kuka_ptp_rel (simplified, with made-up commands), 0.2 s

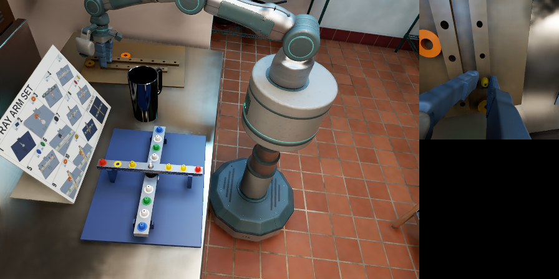R joints 4 73 39 10 67 3, 800 -11 931, 2 15 -99, 17 97 15, 22. Torso joints 280. Base. Camera 262 1022 1777, 3 -65 -76, -98 -15 10

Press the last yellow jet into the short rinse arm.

PTP_REL {A1 0.06, A2 0.19, A3 -0.26, A4 0.01, A5 0.19, A6 -0.03}
GRIP(10.1)
